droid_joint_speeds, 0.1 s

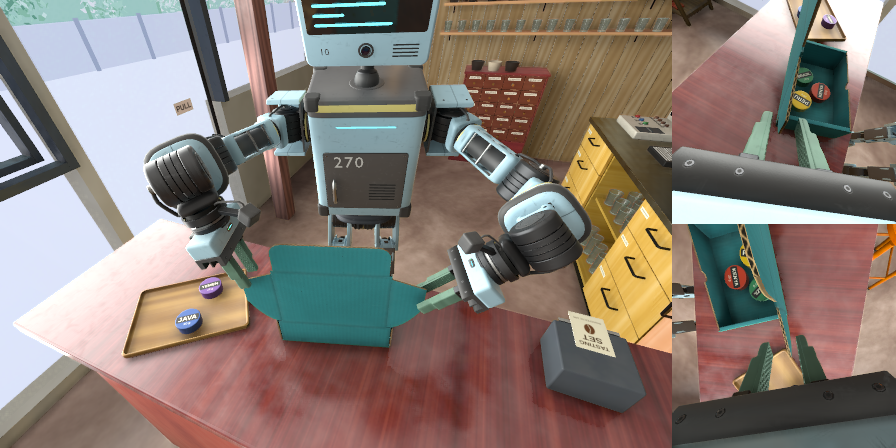R joints 102 25 -65 54 89 -104 -59, 597 -213 208, 0 26 -96, 100 -1 0, 31. L joints 91 26 -62 57 111 -82 -61, 604 111 171, 0 -74 -67, -100 0 0, 30. Torso joints 507. Base. Camera 964 -2 612, -79 -9 -61, -8 100 -4

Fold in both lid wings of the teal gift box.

[-0.15, 0.03, 0.00, 0.13, -0.04, 0.11, 0.05, 0.75, -0.09, -0.08, -0.02, 0.04, -0.07, 0.13, 0.03, 0.73, 0.000, 0.000, 0.000, 0.00]
